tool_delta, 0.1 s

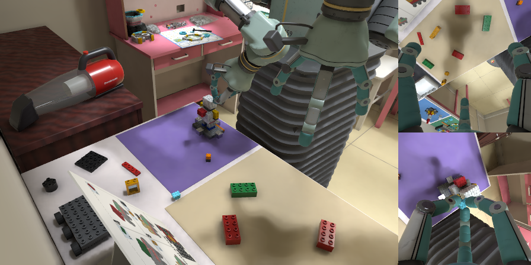R 64 430 734, -42 83 37, 26 -28 92, 11, tips 0 -16 146, 9 5 145, -12 8 146. L 194 256 401, 0 100 0, -57 0 82, 142, tips 0 82 147, 71 -41 147, -71 -41 147. Base. Camera 577, 1 61 79, 100 -2 0

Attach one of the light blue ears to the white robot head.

R504511506498500502489t500503499i500500500m503497498 L500500500500500500500 B500500500
